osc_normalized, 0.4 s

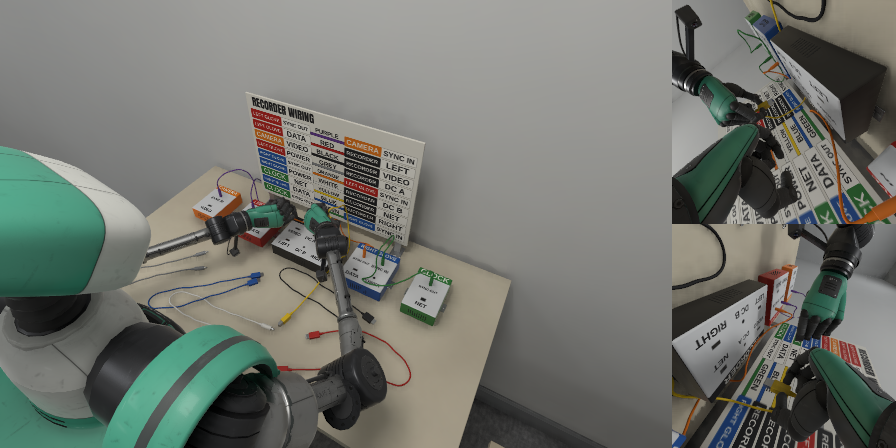R 655 12 143, 91 1 -43, -1 100 1, 4, tips 19 33 107, 18 59 108, 7 45 63, -10 43 55, -22 42 51. L 645 158 143, 99 15 -7, -15 99 1, 9, tips 18 -30 106, 18 -65 108, 6 -43 74, -10 -40 66, -21 -39 60. Base. Camera -32 -414 917, 61 36 -70, 50 -87 -1

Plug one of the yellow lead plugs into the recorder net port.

[0.002, -0.011, -0.161, -0.060, 0.029, -0.007, 1.00, 0.000, 0.000, 0.000, 0.000, 0.000, 0.000, 0.000, 0.000, 0.000, 0.000, 0.000, 0.000, 0.000, 0.000, 0.000, 0.000, 0.000, 0.005, 0.000, 0.000, 0.000, 0.80, 0.000, 0.000, 0.000, 0.000, 0.000, 0.000, 0.000, 0.000, 0.000, 0.000, 0.000, 0.000, 0.000, 0.000, 0.000, 0.000, 0.000, 0.000]
